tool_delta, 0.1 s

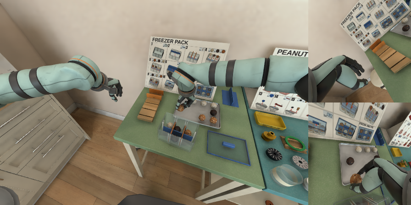R 117 424 369, -36 93 -7, 87 36 32, 16, tips 13 18 105, 12 57 106, 5 37 56. L -166 345 366, 1 100 0, -18 0 -98, 18, tips 12 -24 105, 20 -55 105, 5 -54 105. Base. Camera 499, -2 72 69, 100 3 0

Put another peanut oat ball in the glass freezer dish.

R480462483500500501485t500507499i501493499m500500500 L500500500500500500501t500500500i500499501m500500500 B500500500
